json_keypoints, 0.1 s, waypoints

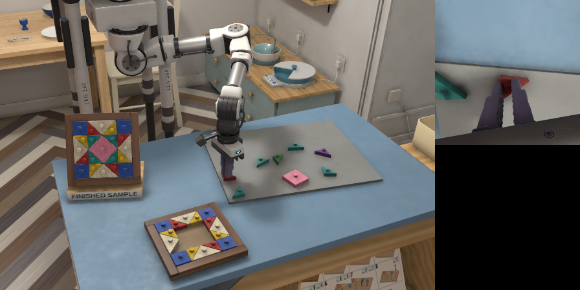R 665 172 37, 0 0 -100, -99 -17 0, 13. Base. Camera 1786 -343 936, -77 33 -54, 39 92 1
{"arm": {"points": [665.5, 171.9, 157.4, 681.2, 175.2, 37.3, 648.7, 169.7, 37.5]}, "base": [0.0, 0.0, 0.000]}

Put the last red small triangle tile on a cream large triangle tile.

{"arm": {"points": [665.6, 171.9, 157.7, 674.7, 174.1, 37.7, 655.0, 170.7, 37.8]}, "base": [0.0, 0.4, 0.000]}
